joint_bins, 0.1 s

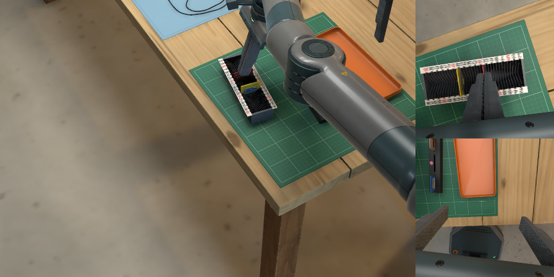R joints 89 10 -78 79 -93 102 -112, 657 10 232, 0 0 -100, 0 -100 0, 128. L joints 83 15 -97 33 -100 84 -71, 820 324 59, 0 26 -96, 100 0 0, 1. Torso joints 762. Camera -259 767 1275, 59 -19 -79, -33 -94 -3

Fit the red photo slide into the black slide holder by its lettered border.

128 128 128 128 128 128 128 255 131 130 128 132 128 131 129 0 128
